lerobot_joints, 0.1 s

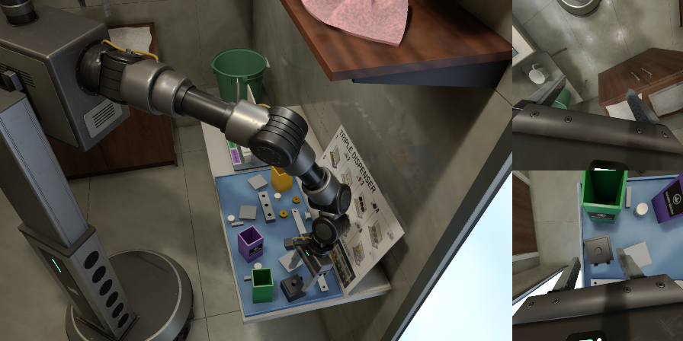R joints 61 88 -133 67 -38 30 113, 74 -736 927, -26 20 -95, 61 79 0, 66. L joints 125 36 -126 98 -72 25 147, 540 330 1261, 0 0 -100, 0 100 0, 110. Torso joints 935. Camera -493 -888 1941, 62 32 -72, 47 -88 1
{"right_j1.pos": 61.2, "right_j2.pos": 88.2, "right_j3.pos": -133.0, "right_j4.pos": 66.6, "right_j5.pos": -38.4, "right_j6.pos": 30.0, "right_j7.pos": 113.2, "right_grip.pos": 60, "left_j1.pos": 125.1, "left_j2.pos": 36.4, "left_j3.pos": -126.3, "left_j4.pos": 98.1, "left_j5.pos": -72.5, "left_j6.pos": 25.4, "left_j7.pos": 146.7, "left_grip.pos": 100, "t1.pos": 934.8}

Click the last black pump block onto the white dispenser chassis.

{"right_j1.pos": 60.6, "right_j2.pos": 87.7, "right_j3.pos": -133.2, "right_j4.pos": 66.6, "right_j5.pos": -37.4, "right_j6.pos": 30.1, "right_j7.pos": 114.0, "right_grip.pos": 60, "left_j1.pos": 125.1, "left_j2.pos": 36.4, "left_j3.pos": -126.3, "left_j4.pos": 98.0, "left_j5.pos": -72.5, "left_j6.pos": 25.5, "left_j7.pos": 146.7, "left_grip.pos": 100, "t1.pos": 934.8}
